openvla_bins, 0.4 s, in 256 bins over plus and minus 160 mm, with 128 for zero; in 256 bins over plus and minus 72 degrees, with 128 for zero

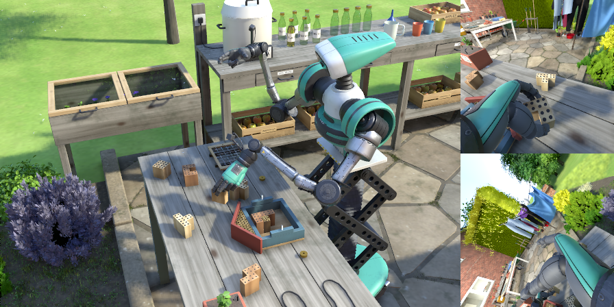R 13 -416 2162, -11 43 -90, -98 12 17, 96, tips 15 -12 123, 24 105 124, 6 106 125, -10 40 66, -21 39 59. L -40 135 1970, -42 63 65, 45 -48 75, 54, tips 15 -9 124, 24 -78 125, 6 -78 125, -10 -42 56, -22 -42 51. Base. Camera 1263, -4 -85 -52

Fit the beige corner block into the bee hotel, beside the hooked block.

128 128 128 128 128 128 255 128 128 128 128 128 128 128 128 128 128 128 128 128 128 128 167 121 103 130 153 144 105 128 128 128 128 128 128 128 128 128 128 128 128 128 128 128 128 128 128
